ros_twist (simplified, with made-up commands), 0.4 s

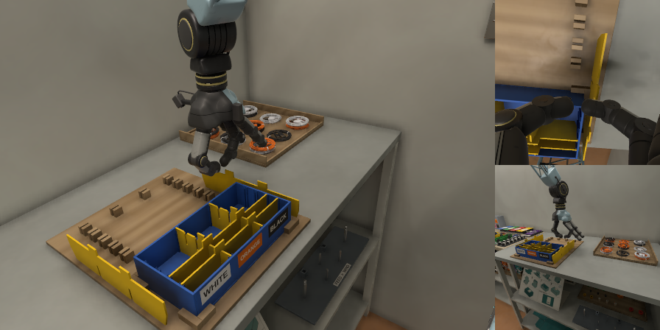R 693 44 966, 1 0 -100, 16 -99 0, 9, tips 0 -17 158, 30 123 159, 0 15 160, -30 125 156. Base. Camera 180 476 1339, 62 -62 -49, -73 -68 -5

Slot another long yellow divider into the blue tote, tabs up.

twist: {linear: {x: 0.010, y: -0.009, z: 0.000}, angular: {x: 0.00, y: 0.01, z: -0.11}}
gripper: {position: 0.009}
thumb: {thumb_x: 0.000, thumb_y: 0.000, thumb_z: 0.000}
index: {index_x: 0.000, index_y: 0.000, index_z: 0.000}
middle: {middle_x: 0.000, middle_y: 0.000, middle_z: 0.000}
ring: {ring_x: 0.000, ring_y: 0.000, ring_z: 0.000}
cmd_vel: {linear: {x: 0.000, y: 0.000}, angular: {z: 0.000}}
